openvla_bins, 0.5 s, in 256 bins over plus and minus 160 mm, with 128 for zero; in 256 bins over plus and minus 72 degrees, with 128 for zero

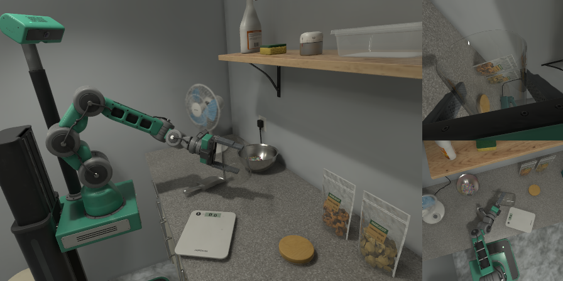R 99 70 980, 91 29 -30, 9 -84 -53, 98. Camera 618, -9 -93 -36

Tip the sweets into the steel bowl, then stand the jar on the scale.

83 167 64 185 161 117 205
